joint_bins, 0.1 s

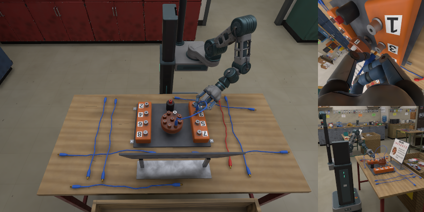R joints 59 7 28 137 55 1 -22, 9 -518 132, -70 -45 -56, 58 -81 -7, 9, tips 0 -16 160, -15 0 130, 0 12 155, 23 0 97. Torso joints 570. Base. Camera -236 -1190 990, 0 62 -78, 100 -1 0

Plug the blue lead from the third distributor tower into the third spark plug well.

127 128 133 128 130 125 132 0 128 128 128 128 128 128 128 128 128 128 128 128 128 128 128 128
